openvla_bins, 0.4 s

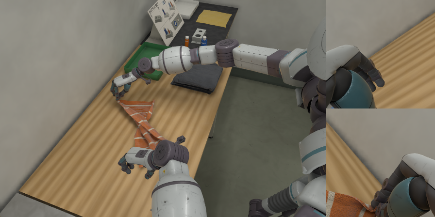R -261 -69 1600, -32 73 61, -92 -8 -39, 0, tips 19 53 151, 32 61 154, 6 59 154. L -91 236 1043, -9 67 73, 91 36 -22, 51, tips 21 -22 153, 30 -93 155, 6 -94 155. Base. Camera 1136, 0 -71 -70

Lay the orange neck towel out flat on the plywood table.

115 131 137 127 126 129 0 128 128 128 128 128 128 128 128 128 147 143 124 127 124 120 109 128 128 128 128 128 128 128 128 128 128 128 128
